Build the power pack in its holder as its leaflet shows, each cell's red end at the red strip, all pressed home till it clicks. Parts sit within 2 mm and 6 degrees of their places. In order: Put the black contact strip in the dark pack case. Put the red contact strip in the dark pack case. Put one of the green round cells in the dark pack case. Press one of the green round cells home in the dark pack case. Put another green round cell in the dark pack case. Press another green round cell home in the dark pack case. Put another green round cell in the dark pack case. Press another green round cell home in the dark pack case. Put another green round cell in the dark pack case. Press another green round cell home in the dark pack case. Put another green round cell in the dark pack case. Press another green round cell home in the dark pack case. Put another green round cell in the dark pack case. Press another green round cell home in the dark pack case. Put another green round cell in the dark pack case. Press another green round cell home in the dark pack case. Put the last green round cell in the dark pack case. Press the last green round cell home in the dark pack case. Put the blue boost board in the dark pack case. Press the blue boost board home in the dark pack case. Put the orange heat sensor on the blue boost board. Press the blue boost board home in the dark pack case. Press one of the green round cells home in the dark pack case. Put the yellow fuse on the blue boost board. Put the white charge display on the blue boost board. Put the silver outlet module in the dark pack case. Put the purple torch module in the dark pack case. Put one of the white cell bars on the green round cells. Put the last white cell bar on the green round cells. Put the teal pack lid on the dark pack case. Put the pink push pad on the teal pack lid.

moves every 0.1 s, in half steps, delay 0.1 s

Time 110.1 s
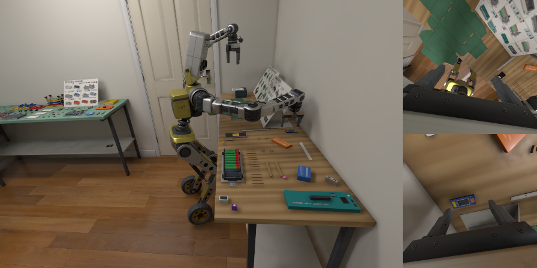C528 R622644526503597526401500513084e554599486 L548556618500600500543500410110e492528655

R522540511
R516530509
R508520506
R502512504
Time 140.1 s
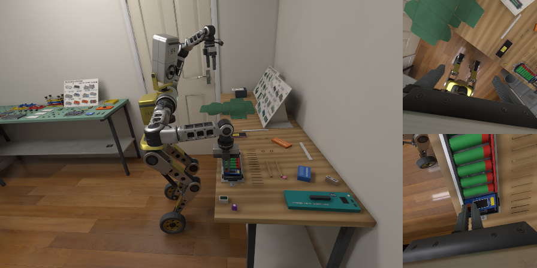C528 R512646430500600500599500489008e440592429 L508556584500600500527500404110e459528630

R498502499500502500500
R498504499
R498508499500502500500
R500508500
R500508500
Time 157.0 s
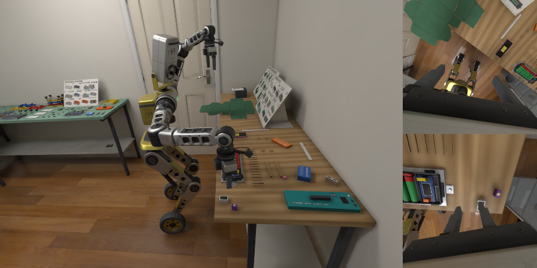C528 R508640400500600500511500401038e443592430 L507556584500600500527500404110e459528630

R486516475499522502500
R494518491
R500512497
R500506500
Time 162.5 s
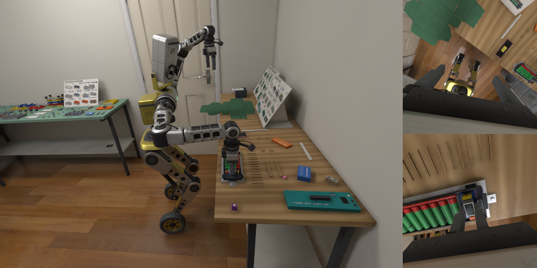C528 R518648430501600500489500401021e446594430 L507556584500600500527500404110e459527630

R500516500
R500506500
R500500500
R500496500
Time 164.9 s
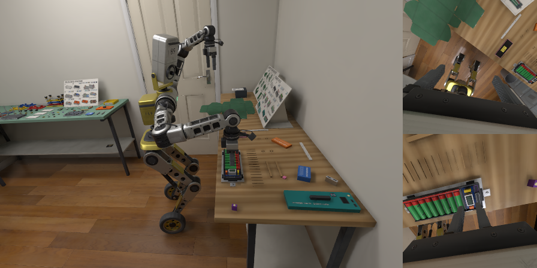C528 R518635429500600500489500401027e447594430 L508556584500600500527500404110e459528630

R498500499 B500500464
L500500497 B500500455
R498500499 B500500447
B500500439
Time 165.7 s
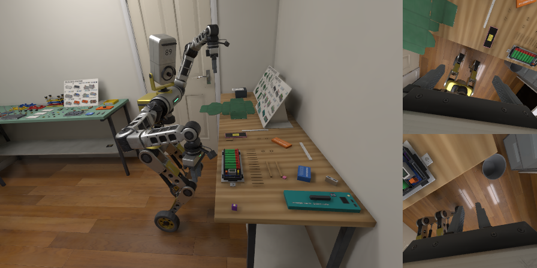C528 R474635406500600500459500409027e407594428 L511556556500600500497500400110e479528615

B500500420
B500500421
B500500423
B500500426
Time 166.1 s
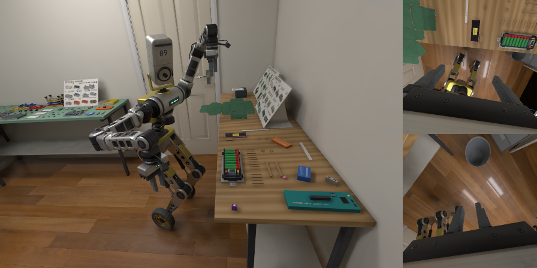C528 R436635397500600500439500421027e376594435 L508556534500600500473500404110e490528599

B500500431
B500500437
B500500444
B500500452
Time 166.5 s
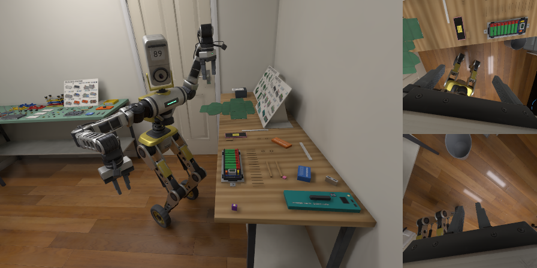C528 R402635397500600500424500435027e351594446 L501556516500600500454500411110e497528583

B500500461
R503500500 B500500471
L502500501 B500500482
B500500492
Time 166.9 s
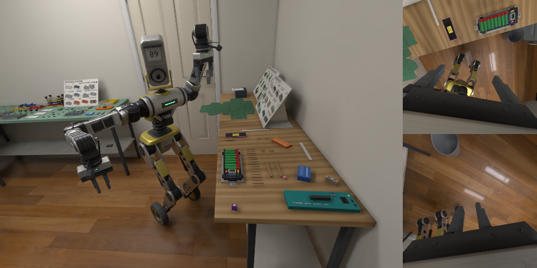C528 R383635400500600500416500445027e338594455 L495556507500600500443500418110e499528574

R503498500 B505500494
B515500487
R501502498 B528499476
R498504499 B539499466
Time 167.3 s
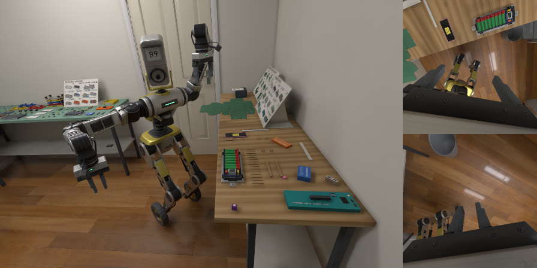C528 R380634400500600499415500448027e337594456 L495556503500600500441500420110e502528569

B548498458
B555498451
B561497446
R498502499 B565497442
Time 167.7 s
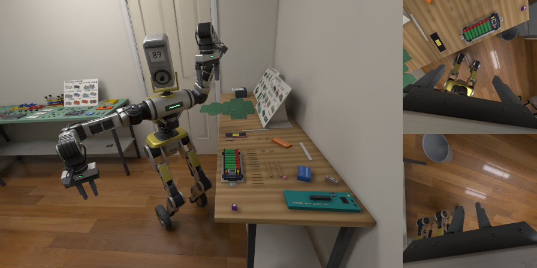C528 R373635391500600500409500458027e338594451 L500556479500600500431500427110e515528544

L500500497 B566496441
B565496442
B561497445
B556497449
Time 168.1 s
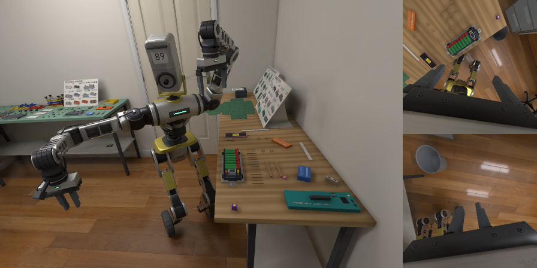C528 R362635378500600500403500475027e337594445 L502556443500600500420500440110e528528505

B549498456
R500498500 B541498464
B531499473
B519500483
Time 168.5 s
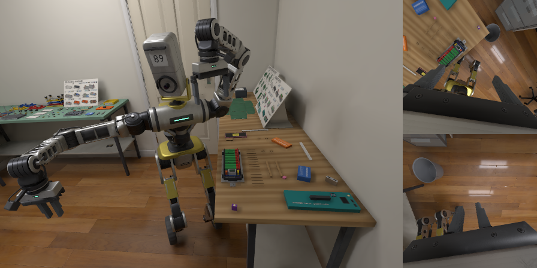C528 R351635371500600500401500488027e336594440 L499556415500600500412500452110e533528473

R502500501 L501500506 B507500493
hold
L500498503
hold
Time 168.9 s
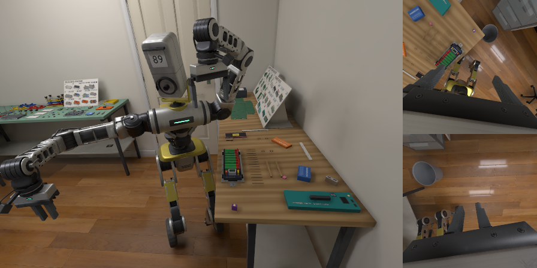C528 R349635369500600500400500491027e336594439 L498556410500600500411500455110e534528466

hold
hold
hold
L521514498498496499460
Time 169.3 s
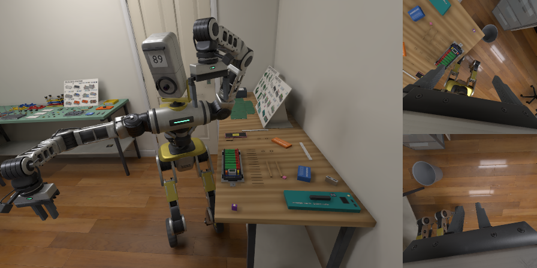C528 R349635369500600500400500491027e336594439 L498556410500600500411500455110e534528467

L546532498497488498460
L576550497495478497460e565520519
L595564493493470495481e583530521
L606572492492464494500e588540520
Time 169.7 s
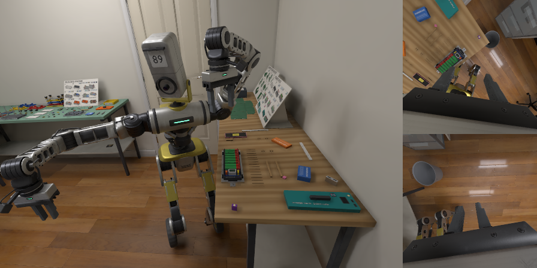C528 R349635369500600500400500491027e336594439 L510564409502600497417500444058e542530469

L608572493489460492500e584548520
L609572494488454489500e574550520
L609572494489450488500e567552516
L609572494492448487500e556548515
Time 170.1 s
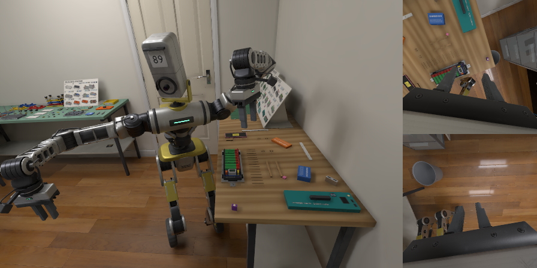C528 R349635369500600500400500491027e336594439 L534580408511599491439500421058e560539474

L611572495493448485500e549550510
L610572497494446484500e541546507
L612572498495444482500
L610572497497444480500e527542497
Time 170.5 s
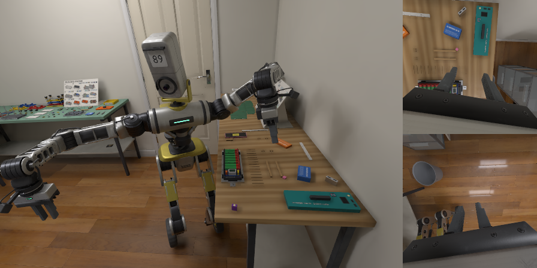C528 R349635369500600500400500491027e336594439 L558596407524597494475500403058e571550476

L609570498498446482500e524544490
L610570499500448483500e523548484
L609570501502450484500e518546478
L608572500503452485500e516550474
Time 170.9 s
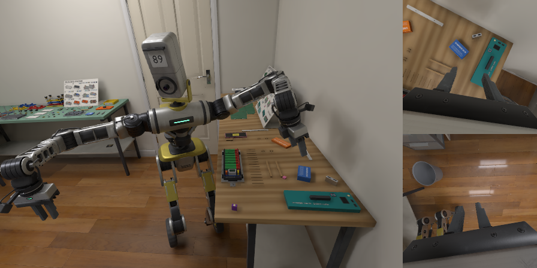C528 R349635369500600500400500491027e336594439 L582611407537593506515500401058e577560475

L608572500503454485500e510546468
L608572500505460486500e506550463
L604570498505466489500e502552460
L587572498503474492500
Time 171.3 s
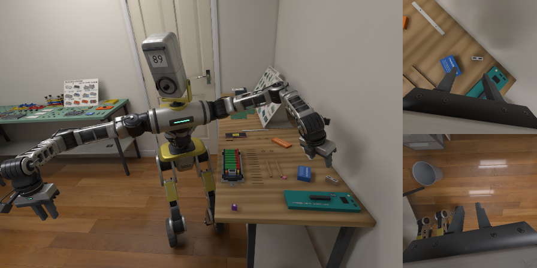C528 R349635369500600500400500491027e336594439 L605627407541588522546500411058e579570468

L566570497502482494500e497546469
L534556497e499536480
L512538496498498499500
L502520497
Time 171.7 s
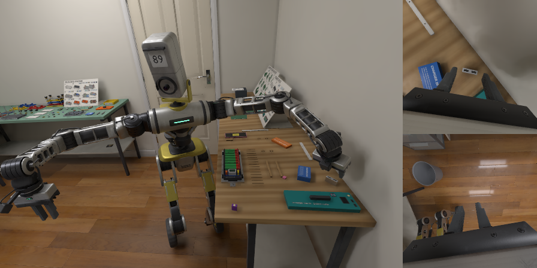C528 R349635369500600500400500491027e336594439 L617640407541586528556500417058e579580461

L500510497
hold
hold
hold
L500500500
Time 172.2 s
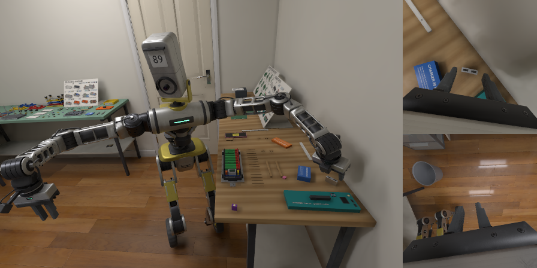C528 R349635369500600500400500491027e336594439 L617642407542587528556499417058e579581461

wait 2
L505500511502498501500
L509500519
L508502516
hold
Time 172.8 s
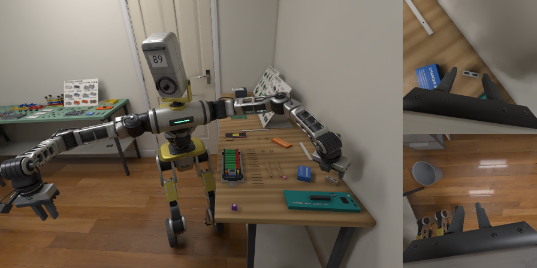C528 R349635369500600500400500491027e336594439 L618642409541587529557500418058e580581462

L502502501
L500502500
hold
hold
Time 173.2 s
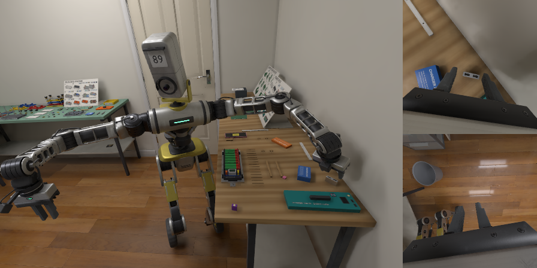C528 R349635369500600500400500491027e336594439 L618643410541587529557500418058e580581463

L500500500
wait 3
L503516495
L507532490
L507534493500502500500
L507524500
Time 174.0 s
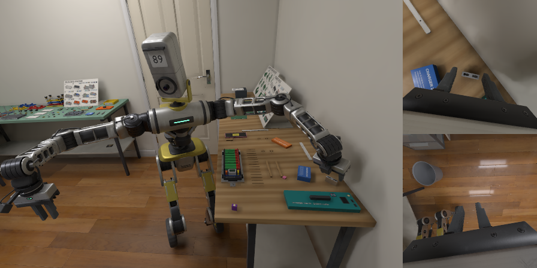C528 R349635369500600500400500491027e336594439 L619646409541587529557500418058e580583461

L505514503
L503508502
hold
hold
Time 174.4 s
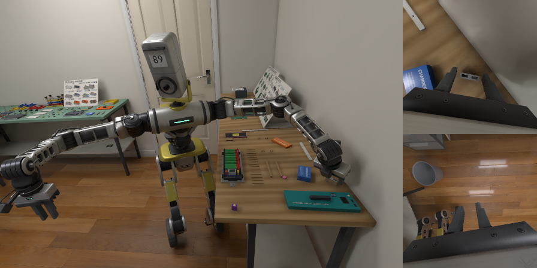C528 R349635369500600500400500491027e336594439 L620650409541587528556500417058e580585461

L500500500500500500460
L500500500500500500460
L500500500500500500460
L500500500500500500490
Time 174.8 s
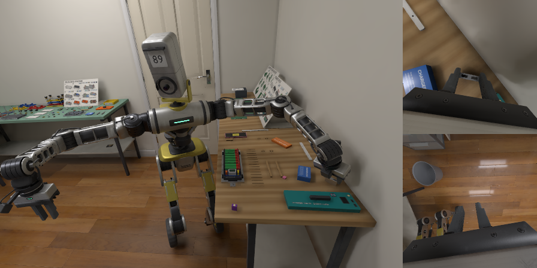C528 R349635369500600500400500491027e336594439 L620650409541587528556500417043e580585461

L500500500500500500490
L500500500500500500490
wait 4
L500478500
L497452500
L479424502500498500500
L457414506500494500500
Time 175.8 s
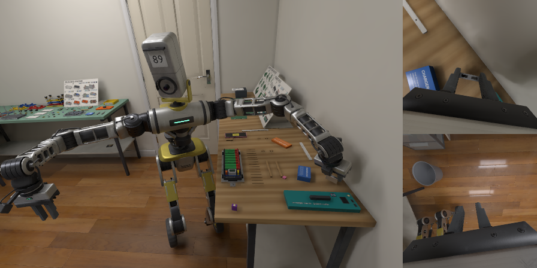C528 R349635369500600500400500491027e336594439 L620645409541587528556500417043e580583462

L424436510500486500500
L394468516502478501500
L380490518503472500500
L377498519502470501500e492488490
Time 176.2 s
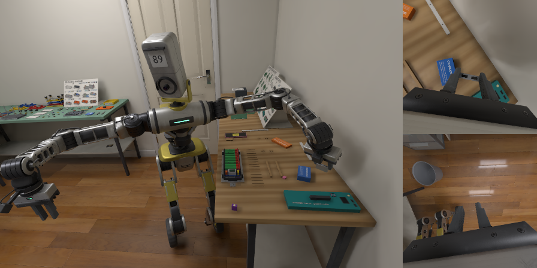C528 R349635369500600500400500491027e336594439 L605632411538587531564500423043e580577465

L375500517500466500500e489486485
L374500519500464500500
L372502518502464501500
L372502518502462501500e482490470
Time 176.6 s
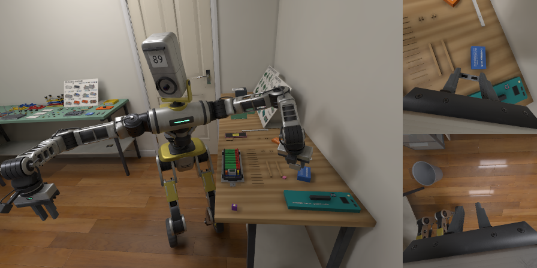C528 R349635369500600500400500491027e336594439 L578631414531587539580499440043e578574462

L372502518502462501500e473472469
L372502518500462503500e471474468
L372502518500464503500e473486466
L374502516500466503500e471490465
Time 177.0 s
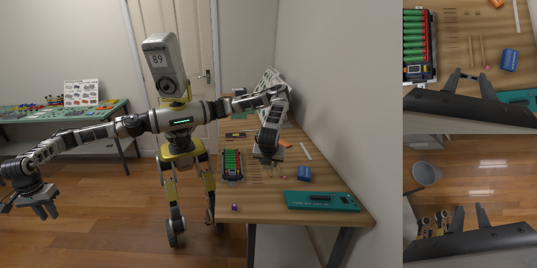C528 R349635369500600500400500491027e336594439 L551631418519587546593499464043e573570456

L372500515502470501500
L376502516500474500500
L398520514499480502500
L425534509500486503500
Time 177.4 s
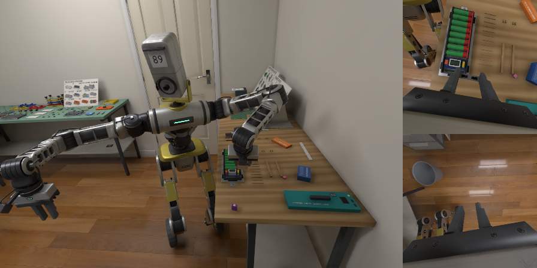C528 R349635369500600500400500491027e336594439 L525631421509587549599499484043e566568448

L458536505
L482530502
L497520500500498500500
L500510500
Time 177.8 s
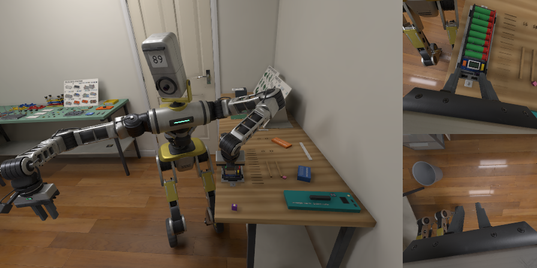C528 R349635369500600500400500491027e336594439 L514638423505586550600500490043e562570443

hold
hold
hold
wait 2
L500516507500502500500
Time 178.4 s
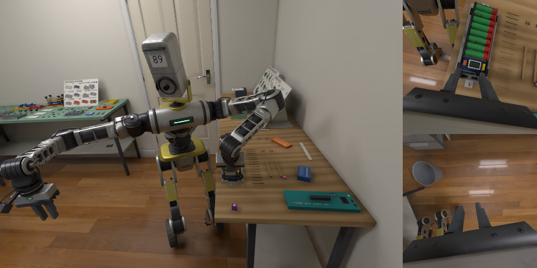C528 R349635369500600500400500491027e336594439 L514639423505586550600500491043e562571442

L500532514
L500534514500502500500
L500528507e500506497
L500522503
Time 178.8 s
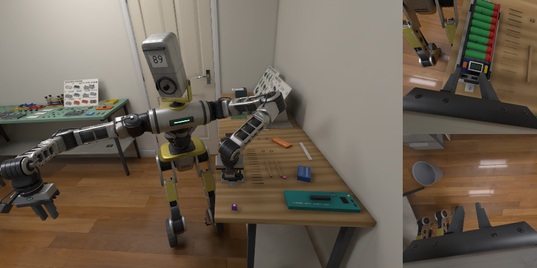C528 R349635369500600500400500491027e336594439 L514644425505587550599500489043e563573442

L500526503
hold
L500526503
hold
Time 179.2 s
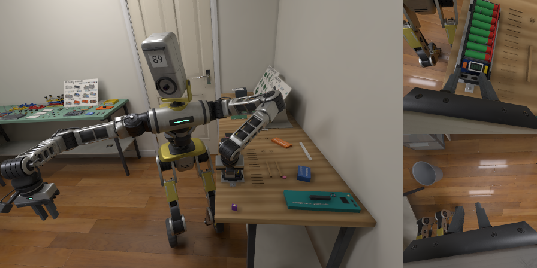C528 R349635370500600500400500491027e336594439 L514644425506586550599500489043e563573442

hold
L499516502
L500508500
L500506500
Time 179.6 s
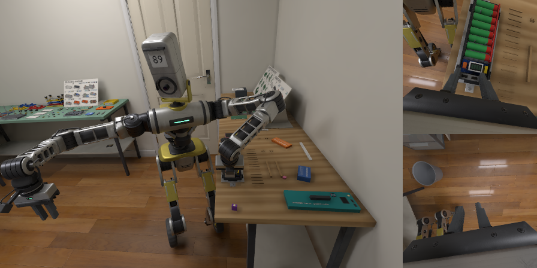C528 R349635369500600500400500491027e336595439 L514644425506586550599500489043e563573442

L500506497
L501506498
hold
L502506501
hold
L500506503
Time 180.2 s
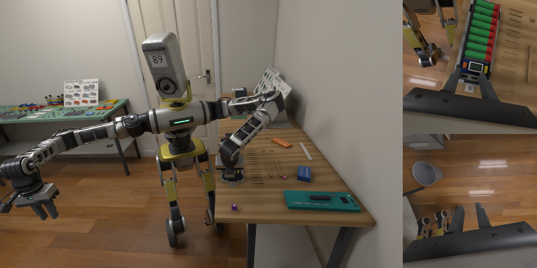C528 R349635369500600500400500491027e336595439 L514644425505587550599500489043e563573442

hold
L499506502
hold
L497506500
L498506499
L498514499
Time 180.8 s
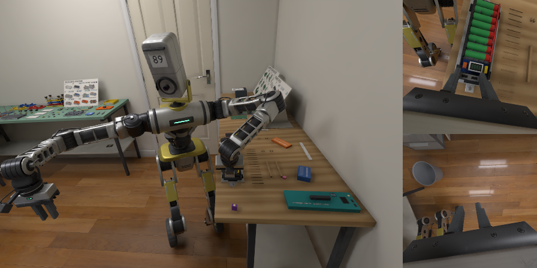C528 R349635369500600500400500491027e336595439 L514644425506587550599500489043e563573442

L500520500
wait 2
L500514500
L500508500
L501506498
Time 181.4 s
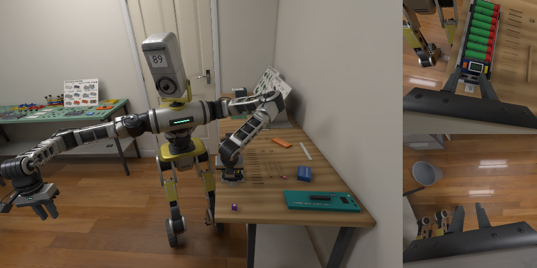C528 R349635369500600500400500491027e336594439 L514644425506586550599500489043e563573442

L500506497
L501506496
L502506497
L504506498
L504506501
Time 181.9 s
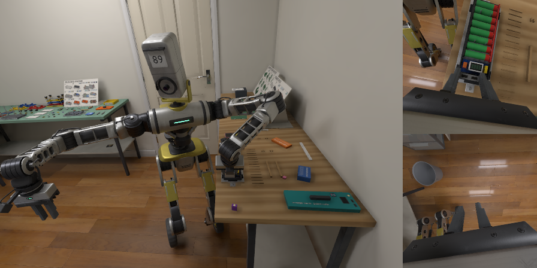C528 R349635369500600500400500491027e336595439 L514644425505586550599500489043e563573442

hold
L503506502
L502506504
L501506506
